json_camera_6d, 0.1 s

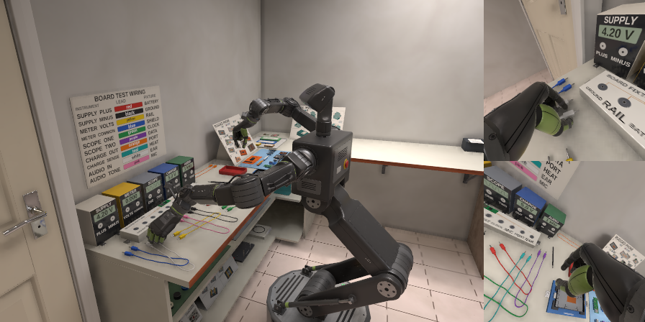R -6 -79 1521, 2 95 32, -81 -17 56, 10, tips 15 29 125, 16 64 126, 6 44 75, -10 40 66, -21 39 59. L -329 298 1164, -31 79 52, 62 -25 74, 10, tips 15 -29 125, 16 -64 125, 6 -44 74, -10 -40 66, -21 -39 59. Base. Camera 665, -2 -95 -32
{"right": {"position": [-0.006, -0.079, 1.521], "rotation": [-0.583, 0.271, -0.766, -0.812, -0.165, 0.560], "gripper": 0.010, "thumb": [0.015, 0.029, 0.125], "index": [0.016, 0.064, 0.126], "middle": [0.006, 0.044, 0.075], "ring": [-0.010, 0.040, 0.066], "little": [-0.021, 0.039, 0.059]}, "left": {"position": [-0.329, 0.298, 1.164], "rotation": [-0.718, -0.556, 0.418, 0.624, -0.247, 0.742], "gripper": 0.010, "thumb": [0.015, -0.029, 0.125], "index": [0.016, -0.064, 0.125], "middle": [0.006, -0.044, 0.074], "ring": [-0.010, -0.040, 0.066], "little": [-0.021, -0.039, 0.059]}, "base": [0.000, 0.000, 0.000]}

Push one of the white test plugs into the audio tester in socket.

{"right": {"position": [-0.006, -0.079, 1.521], "rotation": [-0.583, 0.270, -0.766, -0.812, -0.166, 0.560], "gripper": 0.010, "thumb": [0.015, 0.029, 0.125], "index": [0.015, 0.065, 0.126], "middle": [0.006, 0.044, 0.075], "ring": [-0.010, 0.040, 0.066], "little": [-0.021, 0.039, 0.060]}, "left": {"position": [-0.329, 0.302, 1.165], "rotation": [-0.718, -0.557, 0.418, 0.624, -0.247, 0.742], "gripper": 0.010, "thumb": [0.015, -0.029, 0.125], "index": [0.015, -0.064, 0.126], "middle": [0.006, -0.044, 0.074], "ring": [-0.010, -0.040, 0.066], "little": [-0.021, -0.039, 0.058]}, "base": [0.000, 0.000, 0.000]}
